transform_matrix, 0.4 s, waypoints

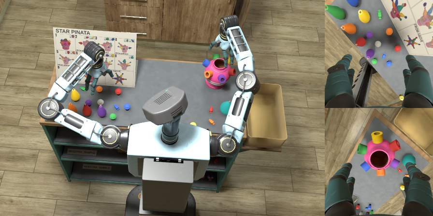R 602 -239 1103, 0 0 -100, -82 -57 0, 112, tips 19 -66 131, 19 66 131, -19 66 131, -19 -66 131. L 403 341 1084, 0 0 -100, 81 -58 0, 112, tips 19 66 131, 19 -66 131, -19 -66 131, -19 66 131. Base. Camera -635 46 2566, 53 -1 -85, 5 -100 4
right matrix: 0.574 -0.819 -0.004 0.602 -0.819 -0.574 0.002 -0.239 -0.004 0.002 -1.000 1.103; gripper: 0.112; thumb: 0.019 -0.066 0.131; index: 0.019 0.066 0.131; middle: -0.019 0.066 0.131; ring: -0.019 -0.066 0.131
left matrix: 0.583 0.812 -0.002 0.403 0.812 -0.583 0.000 0.341 -0.001 -0.002 -1.000 1.084; gripper: 0.112; thumb: 0.019 0.066 0.131; index: 0.019 -0.066 0.131; middle: -0.019 -0.066 0.131; ring: -0.019 0.066 0.131
base: 0.000 0.000 0.000

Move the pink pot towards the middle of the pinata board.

right matrix: 0.573 -0.819 -0.003 0.601 -0.819 -0.573 0.003 -0.240 -0.005 0.001 -1.000 1.105; gripper: 0.101; thumb: 0.019 -0.056 0.131; index: 0.019 0.056 0.131; middle: -0.019 0.056 0.131; ring: -0.019 -0.056 0.131
left matrix: 0.583 0.812 -0.001 0.402 0.812 -0.583 0.000 0.341 -0.001 -0.001 -1.000 1.084
